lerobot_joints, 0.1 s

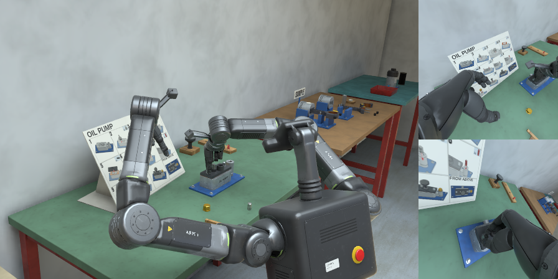R joints 142 0 -97 75 86 -96 95, 595 54 83, 0 0 -100, 91 -42 0, 2, tips 14 35 125, 16 57 125, 6 45 64, -10 42 56, -22 41 52. L joints 3 109 69 97 115 -89 52, 458 332 259, 8 -50 -86, -99 -17 1, 70, tips 15 -4 125, 24 -89 126, 6 -89 126, -10 -40 66, -22 -39 60. Torso joints 79. Base. Camera -636 844 714, 80 -51 -33, -52 -85 5
{"right_j1.pos": 142.1, "right_j2.pos": 0.0, "right_j3.pos": -97.1, "right_j4.pos": 74.6, "right_j5.pos": 85.6, "right_j6.pos": -96.5, "right_j7.pos": 95.2, "right_grip.pos": 2, "right_thumb_x.pos": 14.1, "right_thumb_y.pos": 34.6, "right_thumb_z.pos": 124.8, "right_index_x.pos": 15.9, "right_index_y.pos": 57.3, "right_index_z.pos": 125.4, "right_middle_x.pos": 6.4, "right_middle_y.pos": 44.9, "right_middle_z.pos": 64.0, "right_ring_x.pos": -9.9, "right_ring_y.pos": 41.6, "right_ring_z.pos": 56.5, "right_little_x.pos": -21.8, "right_little_y.pos": 41.2, "right_little_z.pos": 51.5, "left_j1.pos": 3.0, "left_j2.pos": 109.1, "left_j3.pos": 69.1, "left_j4.pos": 96.5, "left_j5.pos": 115.4, "left_j6.pos": -88.6, "left_j7.pos": 51.9, "left_grip.pos": 73, "left_thumb_x.pos": 14.7, "left_thumb_y.pos": -4.3, "left_thumb_z.pos": 124.7, "left_index_x.pos": 23.9, "left_index_y.pos": -89.3, "left_index_z.pos": 125.5, "left_middle_x.pos": 6.3, "left_middle_y.pos": -89.4, "left_middle_z.pos": 125.6, "left_ring_x.pos": -10.2, "left_ring_y.pos": -40.4, "left_ring_z.pos": 66.3, "left_little_x.pos": -21.6, "left_little_y.pos": -38.6, "left_little_z.pos": 59.6, "t1.pos": 78.6, "forward.pos": 0.0, "left.pos": 0.0, "turn_left.pos": 0.0}

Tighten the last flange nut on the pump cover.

{"right_j1.pos": 141.2, "right_j2.pos": -1.6, "right_j3.pos": -96.4, "right_j4.pos": 72.2, "right_j5.pos": 85.2, "right_j6.pos": -99.7, "right_j7.pos": 98.4, "right_grip.pos": 0, "right_thumb_x.pos": 16.2, "right_thumb_y.pos": 48.2, "right_thumb_z.pos": 120.1, "right_index_x.pos": 17.6, "right_index_y.pos": 46.2, "right_index_z.pos": 121.0, "right_middle_x.pos": 6.4, "right_middle_y.pos": 44.7, "right_middle_z.pos": 63.9, "right_ring_x.pos": -10.0, "right_ring_y.pos": 41.7, "right_ring_z.pos": 56.2, "right_little_x.pos": -21.4, "right_little_y.pos": 41.2, "right_little_z.pos": 51.6, "left_j1.pos": 3.0, "left_j2.pos": 109.2, "left_j3.pos": 69.1, "left_j4.pos": 96.6, "left_j5.pos": 115.4, "left_j6.pos": -88.5, "left_j7.pos": 52.0, "left_grip.pos": 73, "left_thumb_x.pos": 14.9, "left_thumb_y.pos": -3.6, "left_thumb_z.pos": 124.6, "left_index_x.pos": 23.9, "left_index_y.pos": -89.1, "left_index_z.pos": 125.5, "left_middle_x.pos": 6.2, "left_middle_y.pos": -89.3, "left_middle_z.pos": 125.6, "left_ring_x.pos": -10.3, "left_ring_y.pos": -40.6, "left_ring_z.pos": 66.0, "left_little_x.pos": -21.1, "left_little_y.pos": -39.1, "left_little_z.pos": 59.3, "t1.pos": 78.9, "forward.pos": -0.1, "left.pos": 0.0, "turn_left.pos": 0.0}
